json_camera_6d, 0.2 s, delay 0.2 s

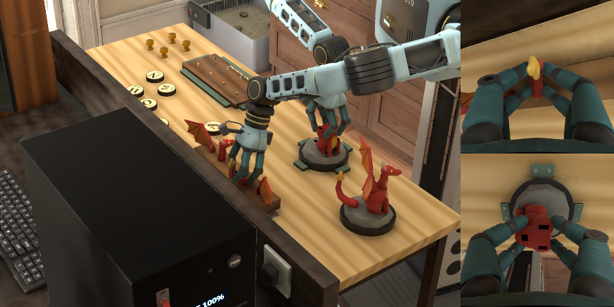R 248 -63 1965, 3 83 56, -57 -45 69, 26, tips 20 -19 128, 19 24 130, -19 24 130, -19 -24 131. L 27 56 1865, -25 92 29, -35 -37 86, 8, tips 18 11 130, 19 -12 131, -19 -14 131, -19 14 130. Base. Camera 1931, -1 -82 -57
{"right": {"position": [0.248, -0.063, 1.965], "rotation": [-0.824, 0.335, -0.457, -0.566, -0.451, 0.690], "gripper": 0.026, "thumb": [0.020, -0.019, 0.128], "index": [0.019, 0.024, 0.130], "middle": [-0.019, 0.024, 0.130], "ring": [-0.019, -0.024, 0.131]}, "left": {"position": [0.027, 0.056, 1.865], "rotation": [-0.903, -0.120, -0.412, -0.345, -0.367, 0.864], "gripper": 0.008, "thumb": [0.018, 0.011, 0.130], "index": [0.019, -0.012, 0.131], "middle": [-0.019, -0.014, 0.131], "ring": [-0.019, 0.014, 0.130]}, "base": [0.000, 0.000, 0.000]}

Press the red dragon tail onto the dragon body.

{"right": {"position": [0.248, -0.052, 1.973], "rotation": [-0.825, 0.334, -0.456, -0.565, -0.450, 0.691], "gripper": 0.012, "thumb": [0.019, 0.010, 0.112], "index": [0.019, -0.026, 0.094], "middle": [-0.019, -0.026, 0.094], "ring": [-0.019, 0.026, 0.094]}, "left": {"position": [0.027, 0.057, 1.865], "rotation": [-0.903, -0.122, -0.411, -0.344, -0.368, 0.864], "gripper": 0.000, "thumb": [0.019, -0.022, 0.105], "index": [0.019, 0.034, 0.087], "middle": [-0.019, 0.033, 0.087], "ring": [-0.019, -0.034, 0.087]}, "base": [0.000, 0.000, 0.000]}
